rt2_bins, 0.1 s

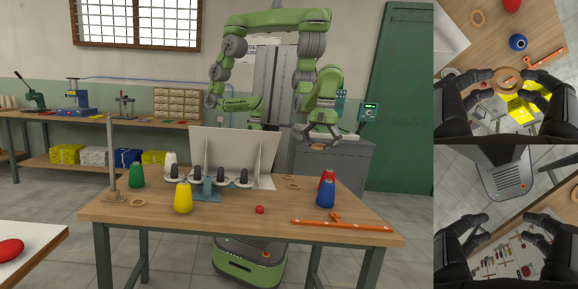R 125 -31 115, 1 -1 -100, 26 97 -1, 53, tips 19 -34 134, 18 35 134, -18 34 134, -18 -35 134. L 413 316 246, 0 1 -100, 21 98 1, 40, tips 19 30 131, 18 -26 130, -18 -27 130, -18 29 131. Base. Camera 1334 344 452, -87 -43 -25, -45 89 6

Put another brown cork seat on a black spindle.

0 128 147 117 128 128 132 147 128 128 128 128 128 128 128 128 128 128 128 128 135 116 134 128 128 125 205 128 128 128 128 128 128 128 128 128 128 128 128 128 128 128
